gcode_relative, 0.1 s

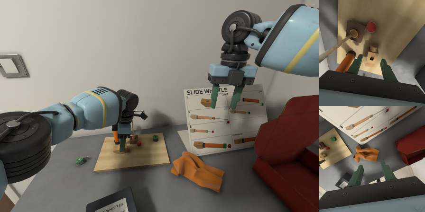R 603 -202 283, 0 0 -100, -11 -99 0, 50. L 672 164 57, -6 19 -98, -96 -27 0, 52. Base. Camera 224 0 466, 90 0 -45, 0 -100 0

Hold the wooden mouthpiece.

T2 G91 G1 X0.1 Y0.0 Z-8.0
